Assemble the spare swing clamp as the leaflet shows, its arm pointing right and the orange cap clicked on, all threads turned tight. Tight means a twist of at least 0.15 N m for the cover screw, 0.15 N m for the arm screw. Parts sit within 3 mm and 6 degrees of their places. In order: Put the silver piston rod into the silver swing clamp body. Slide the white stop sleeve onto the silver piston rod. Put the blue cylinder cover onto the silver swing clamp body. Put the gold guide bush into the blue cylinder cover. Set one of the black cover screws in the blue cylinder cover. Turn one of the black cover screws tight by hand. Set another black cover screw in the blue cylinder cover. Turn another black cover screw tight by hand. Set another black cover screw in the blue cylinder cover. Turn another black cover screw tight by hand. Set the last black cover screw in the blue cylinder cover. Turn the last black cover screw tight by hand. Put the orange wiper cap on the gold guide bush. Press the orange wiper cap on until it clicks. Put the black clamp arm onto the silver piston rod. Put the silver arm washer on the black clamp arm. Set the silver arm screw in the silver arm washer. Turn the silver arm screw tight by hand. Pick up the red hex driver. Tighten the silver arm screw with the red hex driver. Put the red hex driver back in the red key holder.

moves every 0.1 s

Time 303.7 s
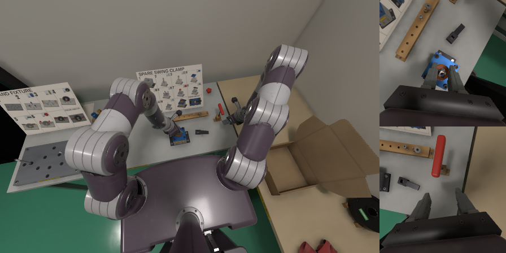C563 R564693362482593533587499550060e572570337 L488697345536591520550499413027e462577315

L496484498500499500533
L486475497500496501500
L473470494499492501500
L458476491498489501500
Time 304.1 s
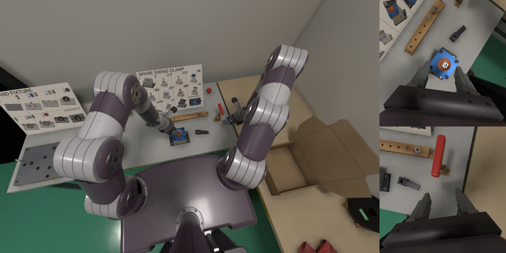C563 R564693361482593533586499550060e572570337 L480686344534591522557499418060e458568311

L448486490498486501500
L443493490498484502500
L441496490498484502500
L441496489498484502500
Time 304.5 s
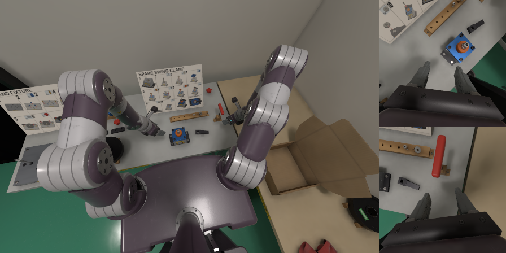C563 R564693362482593533586499550060e572570337 L457683341527593527573498432060e445563307

L442495489499484502500
L442495489499484502500
L442495489499484501500
L441495489500483501500
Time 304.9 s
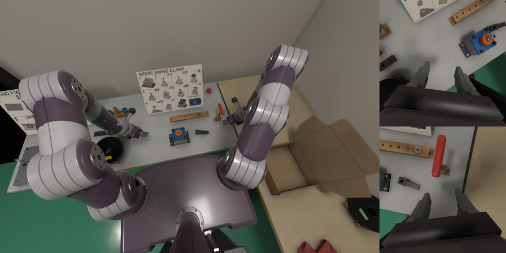C563 R564693362482593533586499550060e572570337 L433681337520593531587498450060e431560302

L441495489500483501500
L441495489500483501500
L442495489500484501500
L446500490501485501500
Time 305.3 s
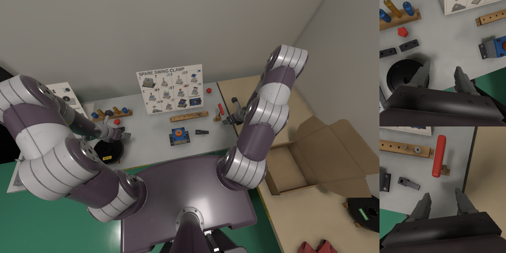C563 R564693362482593533586499550060e573570337 L409679333512593535596499472060e417559297

L452506491501487501500
L469511494501491501500
L485512497500495501500
L495508499500498501500
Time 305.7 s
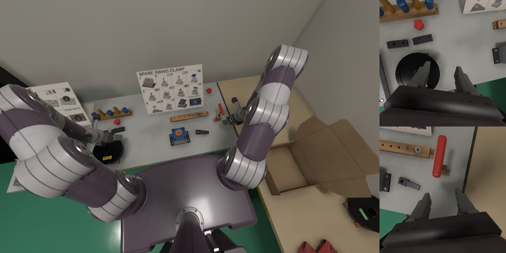C563 R565693362482593533586499550060e573570337 L399683332508593537598499482060e410563295

hold
hold
hold
L500500499
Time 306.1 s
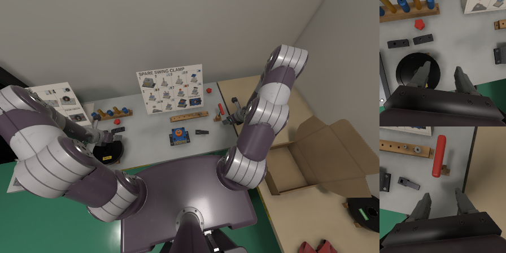C563 R564693362482593533587499550060e572570337 L398684332507593537598500483060e409564295

R501499500500499499500
R504497501500497496500
R507495502499495491500
R508492502498492488500
